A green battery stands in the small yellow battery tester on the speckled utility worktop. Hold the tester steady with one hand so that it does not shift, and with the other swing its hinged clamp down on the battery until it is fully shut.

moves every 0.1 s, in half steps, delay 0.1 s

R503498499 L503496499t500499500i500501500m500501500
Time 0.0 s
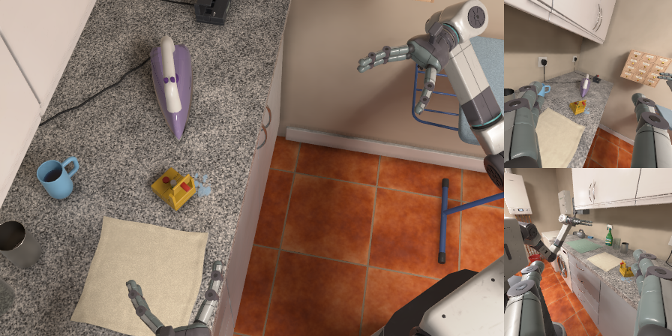C560 R565731432427507432431496573126t500425646i512574647m488574647e648794420 L462732329481507598596482520126t500575645i512426647m488426647e515809253

R496502495500502500500t500506500i500494500m500494500 L499504509496504502500t500495500i500505500m500505500
R486510489501508498500t500512500i500489500m500489500 L493516524490508506500i500505500m500505500
R478514487500510496500t500511500i500489500m500489500 L488524535485512505500t500495500i500505500m500505500
R477514488499512497500t500509499i500490499m500490499 L486526538484514507500t500496500i500504500m500504500
R470520484499514497500t500507500i500489500m500489500 L483532548480518509500t500496500i500504500m500504500
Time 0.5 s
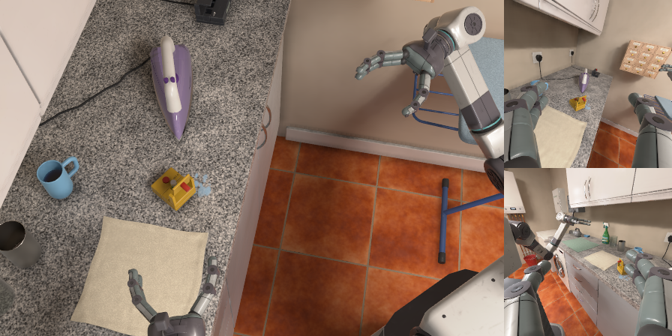C560 R562734431425509435434497576111t500436646i512563647m488563647e648796419 L460735334487513598598486515121t500570646i512432647m488432647e512806252

R461528476501518494500t500506500i500489500m500489500 L480540558478522510500t500498500i500499500m500499500
R453532474501520494500t500506500i500488500m500488500 L475546565475522511500t500493502i500507501m500507501
R446534473500524493500t500506500i500489500m500489500 L474548566472522511500t500500499i500501500m500501500
R446534473500524493500t500507500i500489500m500489500 L477544566474524512500t500494501i500506501m500506501
R447534471501524494500t500508500i500488500m500488500e497522475 L477544566474524512500t500484502i500512502m500512502
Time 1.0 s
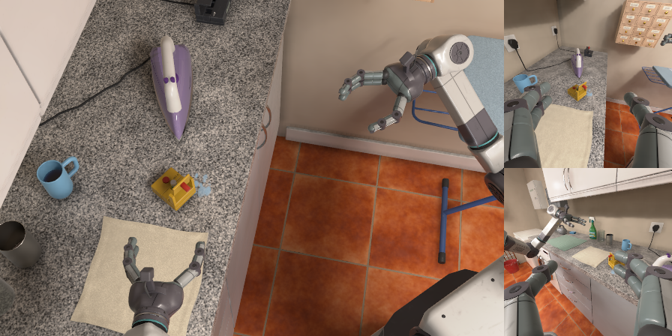C560 R548743425414513451450501587082t500447646i512545647m488545647e649801413 L453749351505536593600497495109t500564646i512437647m488437647e499796251

R447536471500524493500t500509500i500488500m500488500e493522473 L478546568474522512500t500502499i500498499m500498499
R447536471500524493500t500509500i500488500m500488500e493516477 L476546567474522512500
R445536472500524493500t500509500i500488500m500488500e493514480 L476546567474524512500e440436541
R445536472502524492500t500509500i500488500m500488500e490512482 L476546567474522512500e445442558
R445536472502524492500t500512500i500487500m500487500e485510482 L477546570474522512500t500502500e453454575
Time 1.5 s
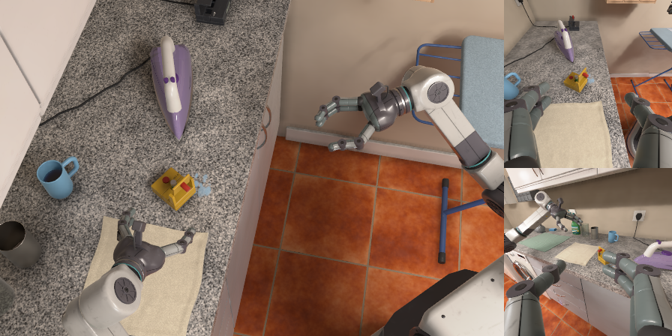C560 R532753418407520470470503595051t500460646i512527647m488527647e648806407 L446763369520558579596504473110t500564645i512437647m488437647e483779257

R446534470500524493500t500512500i500489500m500489500e481510482 L475546569473522514500e461466593
R447534471500524493500t500513500i500494500m500494500e479508480 L478544568474522512500
R447536471500524493500t500513500i500496500m500496500e473508479 L480544569474524512500
R447534471500522493500t500505499i500498499m500498499e467506478 L480544572474524512500
R453532474501522494500t500508497i500492497m500492497e465506477 L480546569474522512500
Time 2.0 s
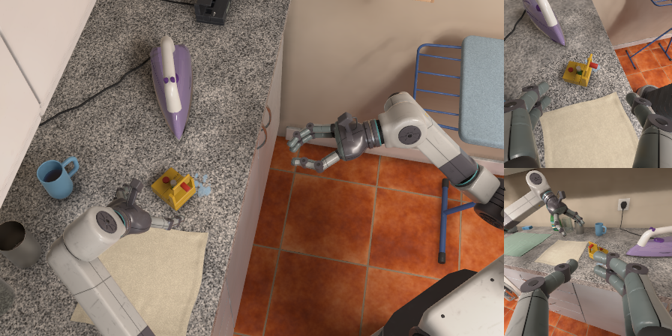C560 R516764411404526491492504600020t500478646i512515647m488515647e643809402 L439777387528578556587504451112t500566645i512436647m488436647e474770281

R459524478501518494500t500504500i500499500m500499500e467504478 L483538564477520512500
R471518483500514496500t500505499i500497499m500497499 L486530550481516512500
R476514486500512496500t500514495i500491497m500491497 L490524540485514510500
R479512485502510497500t500501501i500503501m500503501 L490524536486512508500
R484508488501508498500 L495516527489508507500
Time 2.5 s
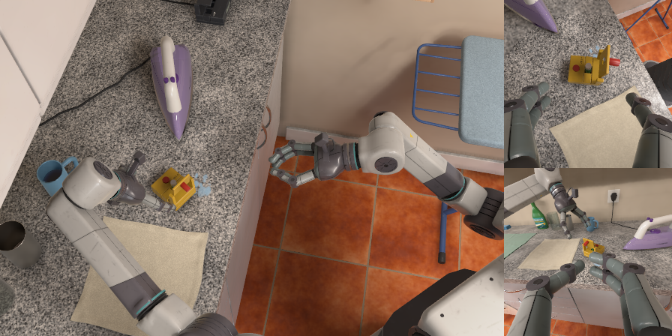C560 R506770406405531505506504600001t500490642i512508644m488508644e636810396 L434787401529589536577500436112t500566645i512436647m488436647e474761307

Rt500494503i500507502m500507502 L499506513495504504500
R501500498
L504496498
hold
hold
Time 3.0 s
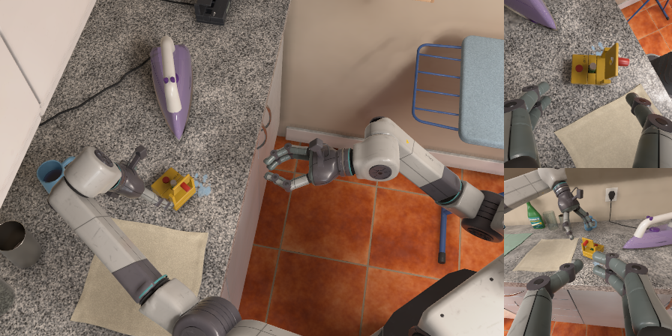C560 R504771405405532508509503600013t500484645i512515646m488515646e634810395 L433789404528590532575500434112t500566645i512436647m488436647e475757314

R504496500
L507492500
R507494500 L508492498
hold
hold
hold
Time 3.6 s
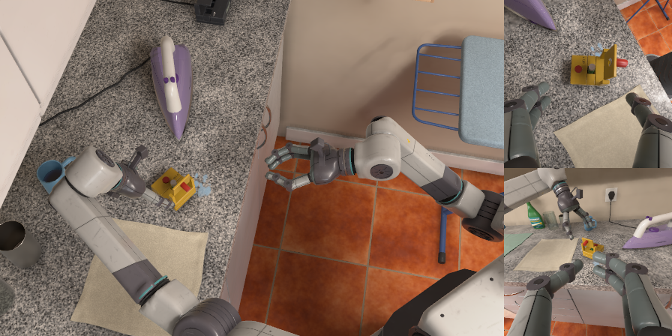C560 R505771406405532507509503600014t500484645i512515646m488515646e635810395 L434789404528590532575500434112t500566645i512436647m488436647e475758313

R490504494499504497500 L505508503
R477514488500510496500 L507522509499500502500
R461524479500516496500e463502464 L512542514
R449530472501520494500e457496467 L518552517
R453524470500518496500e473460549 L518546513
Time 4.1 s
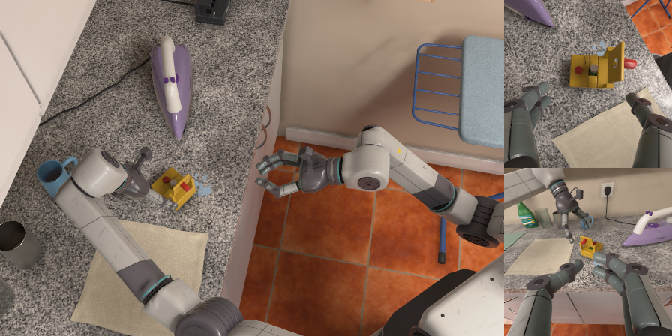C560 R498776403407535515517503598014t500484645i512515646m488515646e630811391 L435796406528591531575500434112t500566645i512436647m488436647e476759314

R463518476500516496500e489410636 L514528508
R472518488500514496500e487370658 L514522511
R475520492499512495500e475358625 L513522510
R472522488499512495500e458362582 L512522507
R460526481500518493500e432362543 L512526507
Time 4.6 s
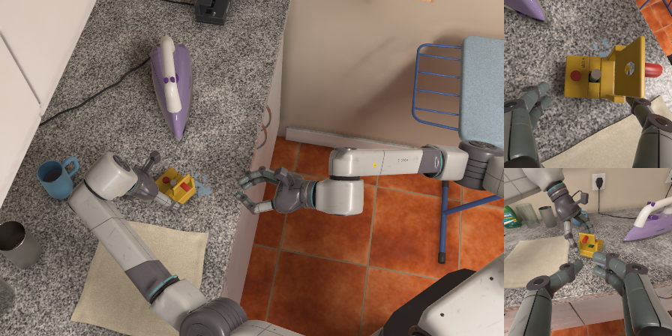C560 R488782398412538528531502595014t500484645i512515646m488515646e624787416 L438805409528591531575500434112t500566645i512436647m488436647e477764315

R453528477500520493500e418386505 L514530508
R462522482499516495500e433426483 L512528507
R475516487499512495500e454462480 L512520507
R491504495e478486487 L509506505
Re491498495
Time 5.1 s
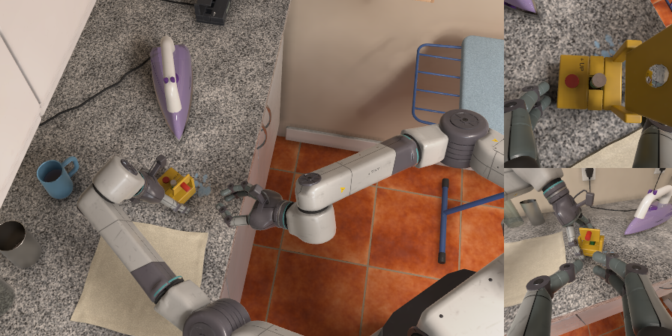C560 R478789394419542540544500590014t500484645i512515646m488515646e608762419 L440812412528591531575500434112t500566645i512436647m488436646e479767316

hold
hold
hold
hold
R502496497
R502496497 L504494498
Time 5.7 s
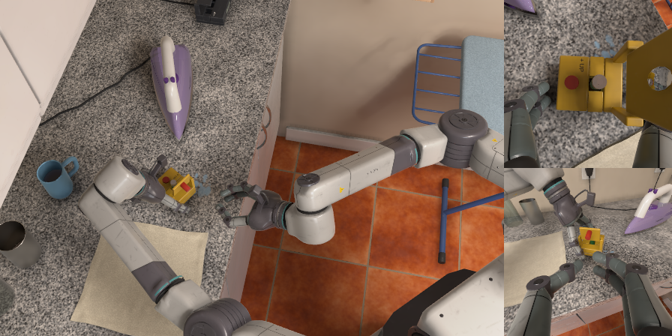C560 R478789394419543540544500590014t500484645i512515646m488515646e607762419 L440812412528591532575500434113t500566645i512436647m488436646e479767317

hold
hold
R501498498 Lt500498500i500501500m500501500
R492504505e492486498 Lt500493500i500506500m500507500
R483510513e486472496 Lt500487500i500512500m500512500
R475512518e481466493 Li500512500m500513500
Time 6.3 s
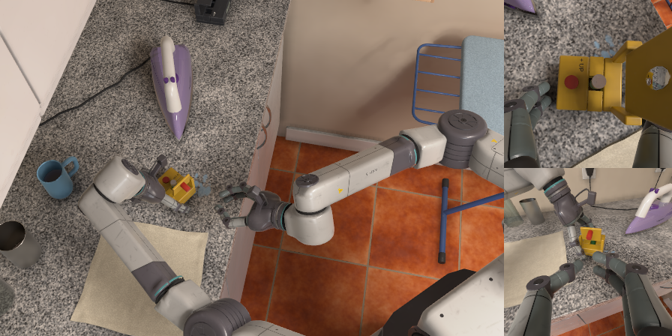C560 R477789394419543540544500590014t500484645i512515646m488515646e606761418 L440812412528591532575500434108t500563645i512438647m488438646e479767316

R471514518e479470488 Lt500493500i500512500m500513500
R470516519e477472484 Lt500496500i500505500m500506500
R473514519e477472484 Lt500496500i500505500m500505500
R477512519e481484484 Lt500503500i500501500m500501500
R475508518501498503500e484498484 Lt500493501i500511500m500511500
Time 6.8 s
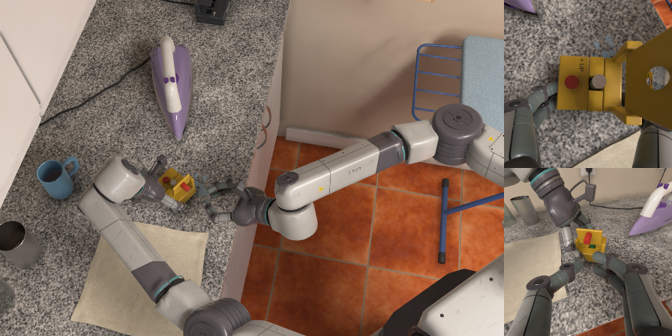C560 R469794399419543540544500590014t500484645i512515646m488515646e601753416 L440812412528591532575500434083t500552646i512452646m488452646e479767317

R478502517 Lt500478500i500520499m500521499
R481498517 Lt500467497i500526497m500527497
R481490517 Lt500469497i500523497m500524497
R480484518 Lt500468495i500526496m500527496
R480476518 Lt500471496i500524496m500525496
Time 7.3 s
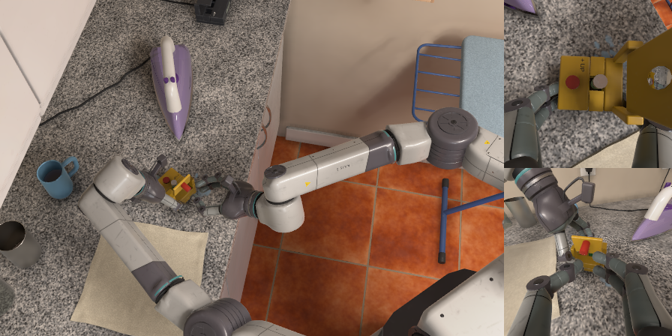C560 R462795404418542540544500590014t500484645i512515646m488515646e598752412 L440812412528591532575500434079t500551646i512455647m488455647e479767316

R482472519 Lt500475497i500522497m500522497
R480476521 Lt500478498i500519498m500520498
R478480522 Lt500481499i500517498m500518498
R477486523 Lt500483500i500515499m500516499
R477492523 Lt500484500i500514499m500515499
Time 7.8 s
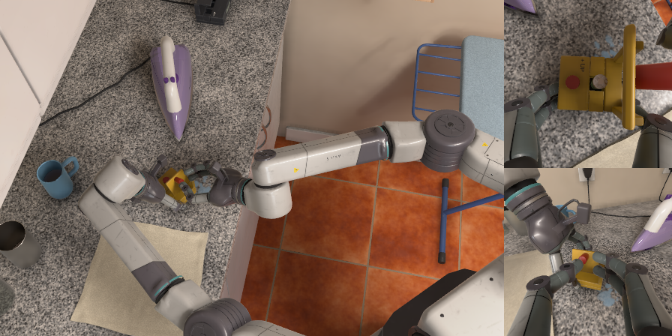C560 R455790410418542539543500590014t500484645i512515646m488515646e594749409 L440812412527591532575500434079t500552645i512455647m488455647e479767316

R478498522 Lt500485500m500514499
R483504518 Lt500485500i500513499
R486506515
R488508512500500500500
R494508510
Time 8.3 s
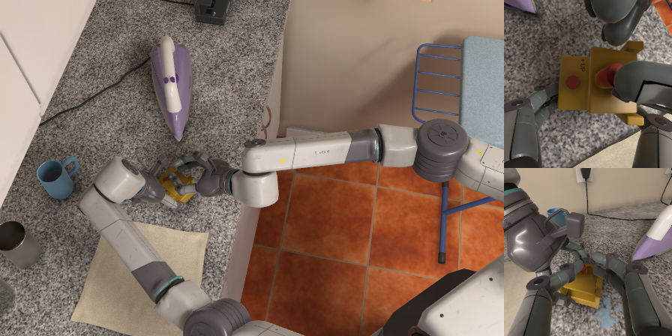C560 R449791415418542539543500590014t500484645i512515646m488515646e590749403 L440812412527591532575500434079t500552645i512455647m488455647e479767316

R500508504
R503504502
R506500501
R509488501
R515472498
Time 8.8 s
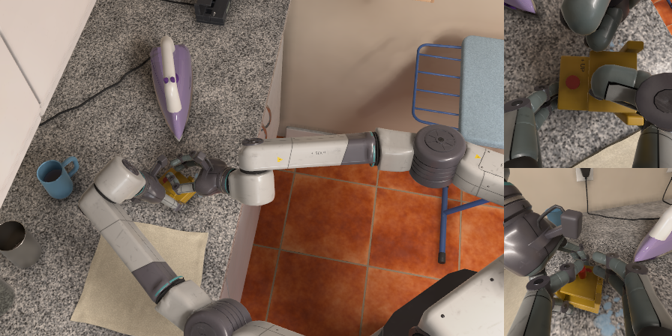C560 R447792416418542539543500590013t500485645i512515646m488515646e589750401 L440812412527591532575500434080t500552645i512455647m488455647e479767316

R533456487
R549452476
R549460476
R537474480
R520488491
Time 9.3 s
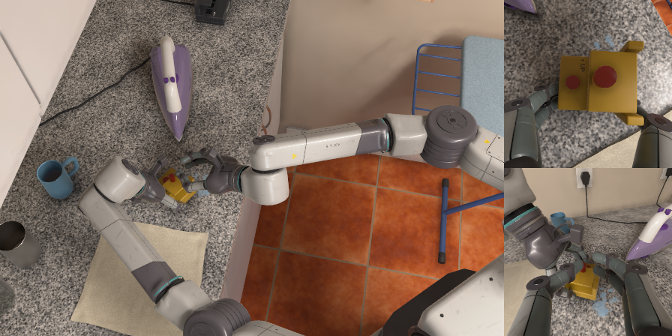C560 R455783413418542539543500590014t500484645i512515646m488515646e595746411 L440812412527591532575500434080t500552645i512455647m488455647e479767316

hold
R504496500
hold
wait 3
R504496500
hold
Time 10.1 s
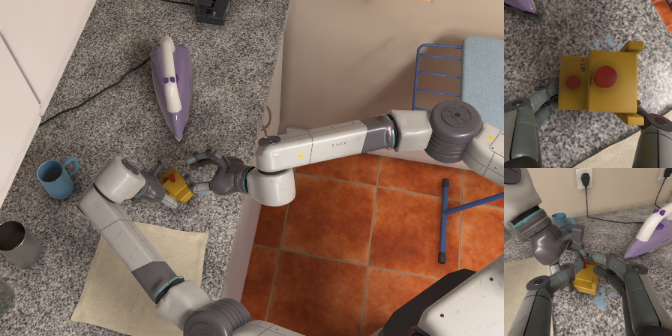C560 R458782412418542539543500590014t500484645i512515646m488515646e597745412 L440812412527591532575500434080t500552645i512455647m488455647e479767316

hold
hold
R516490493t500494500i500506500m500506500 Lt500492501i500507500m500507500
R532482486t500489500i500511500m500511500 Lt500501500i500500501m500500501
R551472477t500484500i500516500m500516500 L505498499i500499500m500499500
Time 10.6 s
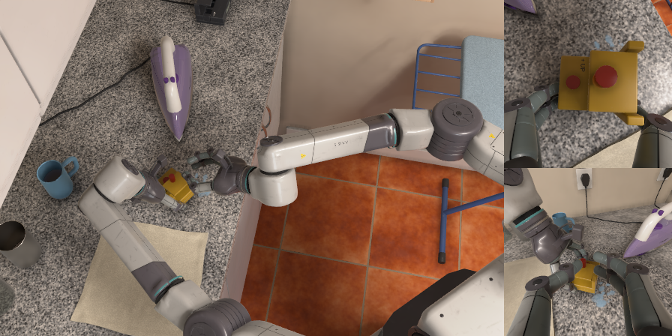C560 R459781411418542539543500590019t500481645i512517646m488517646e598745413 L440812412527591532575500434081t500553646i512455647m488455647e479767316

R564466471t500483500i500518500m500518500 Lt500501500i500498500m500498500
R570464469t500482500i500519500m500519500 Lt500501500i500498500m500498500
R565464469t500482500i500519500m500519500 Lt500502500i500497500m500497500
R549472476t500482500i500519500m500519500 L503498499t500507500i500491500m500489500
R535480484t500482500i500518500m500518500 L501496498t500511500i500486500m500481499
